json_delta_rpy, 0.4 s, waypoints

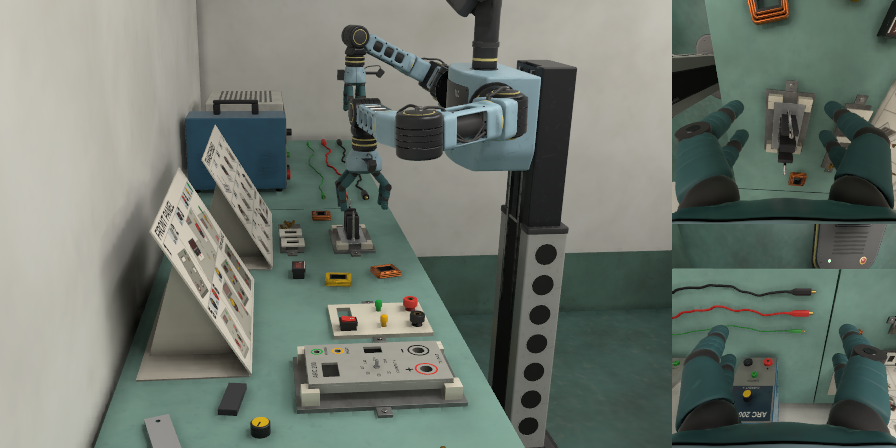R 313 -455 267, 0 0 -100, 0 100 0, 112, tips 19 -66 131, 19 66 131, -19 66 131, -19 -66 131. L 361 93 132, 1 -1 -100, 100 8 0, 83, tips 19 50 131, 19 -50 131, -19 -50 131, -19 50 131. Base. Camera 608 1778 635, -10 -94 -31, -99 11 1

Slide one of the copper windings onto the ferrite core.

{"right": {"position": {"x": 0.0, "y": -0.2, "z": 0.0}, "rotation": {"roll": -0.1, "pitch": -0.1, "yaw": 0.0}}, "left": {"position": {"x": -30.9, "y": 115.5, "z": -16.2}, "rotation": {"roll": 0.6, "pitch": 0.1, "yaw": 9.8}, "thumb": {"thumb_x": 0.0, "thumb_y": 0.2, "thumb_z": 0.0}, "index": {"index_x": 0.0, "index_y": -0.3, "index_z": 0.0}, "middle": {"middle_x": 0.0, "middle_y": -0.3, "middle_z": 0.0}, "ring": {"ring_x": 0.0, "ring_y": 0.3, "ring_z": 0.0}}, "base": {"forward": 0.0, "left": -0.1, "turn_left": 0.0}}
